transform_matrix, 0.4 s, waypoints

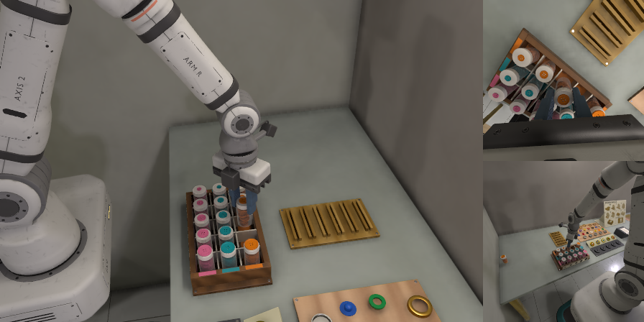R 463 9 89, 1 0 -100, 65 -76 0, 30. Base. Camera 347 -622 704, 14 78 -61, 97 -22 -5
matrix: 0.763 0.647 0.006 0.463 0.647 -0.763 0.003 0.009 0.006 0.001 -1.000 0.089; gripper: 0.030
base: 0.000 0.000 0.000

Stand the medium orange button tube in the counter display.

matrix: 0.763 0.647 0.006 0.464 0.647 -0.763 0.003 0.010 0.007 0.001 -1.000 0.058; gripper: 0.025
